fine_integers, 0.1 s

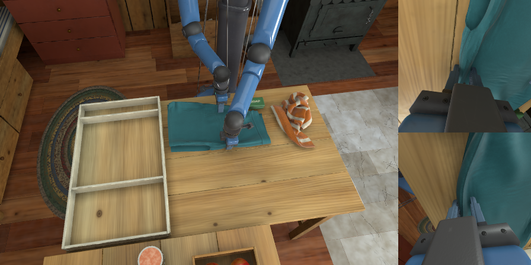R 394 63 15, 8 4 -100, 90 42 9, 28. L 593 154 15, -8 -4 -100, -90 -42 9, 27. Base. Camera 1223 201 1107, -51 -15 -85, -28 96 0
39435,6339,1515,16665,26087,1201,2790,59294,15415,1522,25836,-16546,-713,2716,0,0,0

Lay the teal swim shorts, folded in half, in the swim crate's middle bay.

39606,6352,1158,16666,26092,1157,2536,59079,15333,1405,25741,-16487,-756,2458,0,9,-4
